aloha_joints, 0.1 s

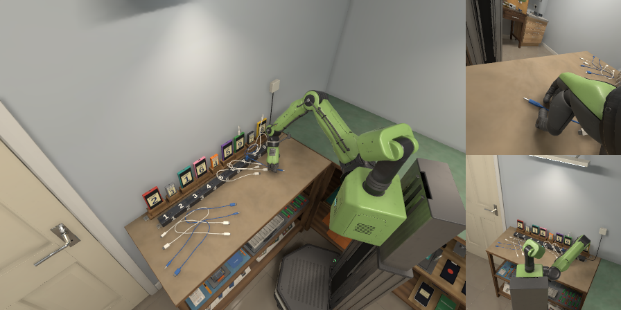R joints -55 135 93 55 59, 399 -320 3, -20 0 -98, -3 100 0, 6, tips 17 32 106, 18 62 108, 6 44 74, -10 40 66. Torso joints 611. Base. Camera 322 598 1041, 24 -66 -72, -95 -32 -3
[-0.959, 2.350, 1.616, 0.960, 1.037, 0.06, 0.017, 0.032, 0.106, 0.018, 0.062, 0.108, 0.006, 0.044, 0.074, -0.010, 0.040, 0.066, 0.611, 0.000, 0.000, 0.000]

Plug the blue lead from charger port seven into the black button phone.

[-0.968, 2.344, 1.619, 0.945, 1.026, 0.06, 0.018, 0.032, 0.107, 0.018, 0.062, 0.108, 0.006, 0.044, 0.074, -0.010, 0.040, 0.066, 0.611, 0.000, 0.000, 0.000]
